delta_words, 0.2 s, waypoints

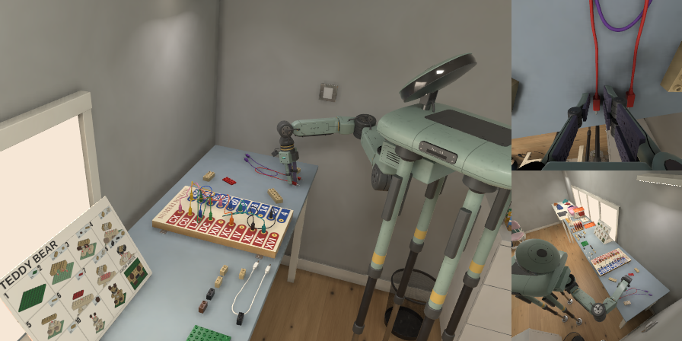R 239 946 1728, 22 97 -14, 54 0 84, 22. Base. Camera 1749, 3 47 88, 100 -7 0

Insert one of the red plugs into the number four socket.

R down 1 tipaway 0 close 21 B500500500
